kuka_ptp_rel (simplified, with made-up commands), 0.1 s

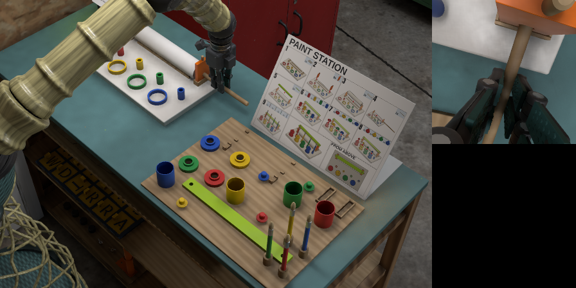R joints 122 9 20 87 -33 -42 -63, 835 -134 64, 0 0 -100, 100 5 0, 13. Torso joints 618. Base. Camera -154 -1259 1407, 44 51 -73, 76 -65 0

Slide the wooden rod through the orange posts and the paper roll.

PTP_REL {A1 -0.05, A2 -0.95, A3 0.35, A4 -0.16, A5 0.30, A6 -0.02, A7 0.71}
GRIP(0.0)
